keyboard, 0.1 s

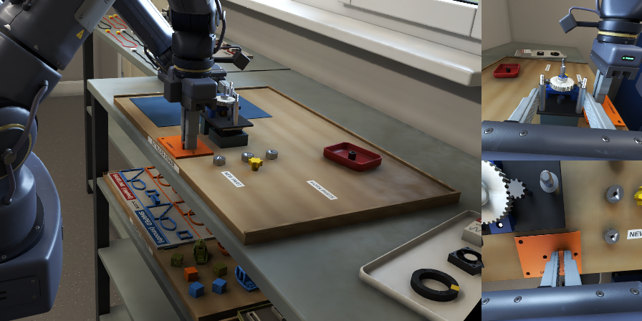R -62 370 956, 0 100 -1, 45 -1 -89, 7. L -22 325 1070, 45 13 -88, -89 0 -46, 65. Camera 405, 3 39 92, 100 -8 0

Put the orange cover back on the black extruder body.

R> r7 x7 L> x10
